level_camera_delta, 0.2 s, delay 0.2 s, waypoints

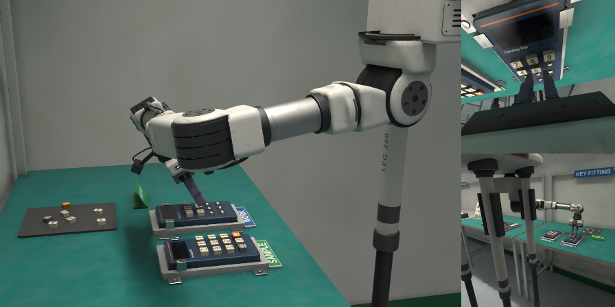R -73 450 1231, 47 88 9, -21 1 98, 20. Base. Camera 508, 0 27 96, 100 0 0

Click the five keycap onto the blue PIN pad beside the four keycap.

R500499500500499500480 B501500500
